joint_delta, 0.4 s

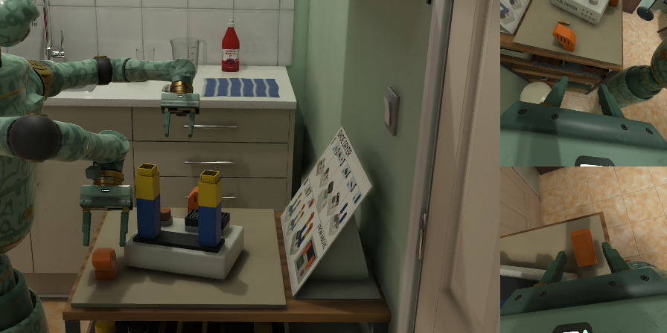R joints 116 35 -117 120 -145 130 119, 441 -261 100, 8 -60 -80, -99 -13 0, 67. L joints 82 74 -66 97 -81 90 -93, 496 307 174, 6 -71 -71, -100 -9 0, 57. Torso joints 244. Base. Camera 881 -1621 794, -8 93 -35, 99 10 2

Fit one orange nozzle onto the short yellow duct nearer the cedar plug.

R490504496499492492505500 B500500500
